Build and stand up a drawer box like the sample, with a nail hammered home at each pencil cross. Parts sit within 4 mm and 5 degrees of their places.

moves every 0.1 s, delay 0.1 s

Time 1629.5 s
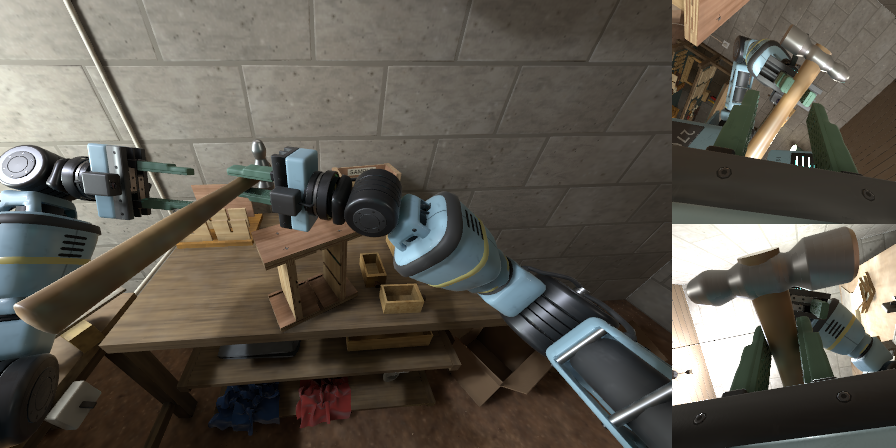C534 R456534335404497527497600500023e575573302 L436542336599515502512409540044e389582275 E496535

L483508491485491506500e479500483
R501498500 L483507490486491506500
R506500502498502499500 L483508490486492507500
R512502505495505497500 L483509491485492507500
R519502508492507495500 L483509491485492507500
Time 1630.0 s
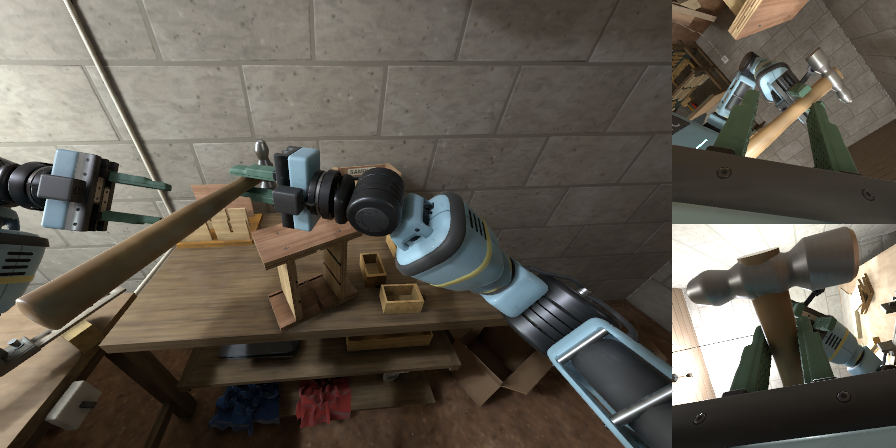C534 R459535336405500530499600497023e576574302 L426546331595529512514426566044e379581266 E496535

R523502510490508494500 L483508490486492507500
R526502512489508493500 L483508489486492507500
R528502513488509492500 L483509489485491507500
R529503512487510492500 L483509490485491506500
R530503512487510492500 L482508490486492506500
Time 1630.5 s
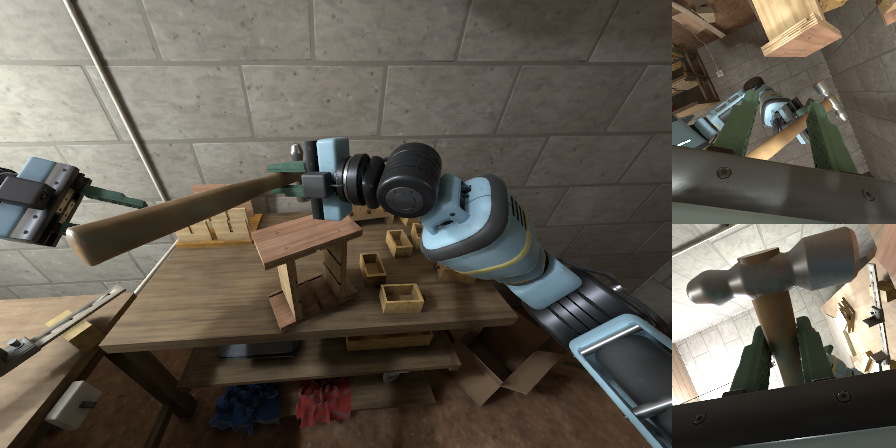C534 R473536342412521544510596474023e583568302 L417551325588544518509449585044e370578258 E496535

R530504512488510492500 L482508489486492507500
R530503512488509492500 L482508489485492507500
R530504512487509492500 L482508489485492507500
R529503511487510492500 L482508489486492507500
R530503511488510492500 L482508489486491507500e487484485
